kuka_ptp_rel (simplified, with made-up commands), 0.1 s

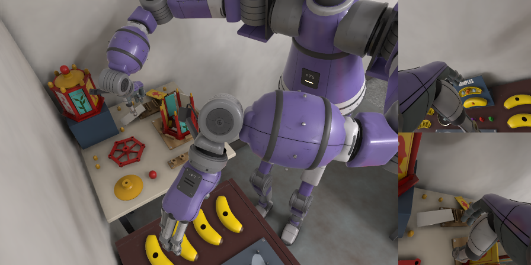R joints 100 75 -105 90 79 -103 162, 325 -509 927, -2 4 -100, -84 -54 0, 55, tips 15 12 124, 24 82 125, 6 82 125, -10 40 66. L joints 110 16 -84 80 -123 81 -115, 605 -7 1113, 0 0 -100, -100 0 0, 96, tips 15 12 123, 21 -106 124, 4 -106 125, -13 -107 122. Torso joints 488. Base. Camera 756 197 1632, -48 -46 -75, -61 79 -8

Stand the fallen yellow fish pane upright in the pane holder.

R: PTP_REL {A1 -1.46, A2 2.24, A3 0.00, A4 -0.74, A5 1.27, A6 1.28, A7 1.03}
R: GRIP(54.7)
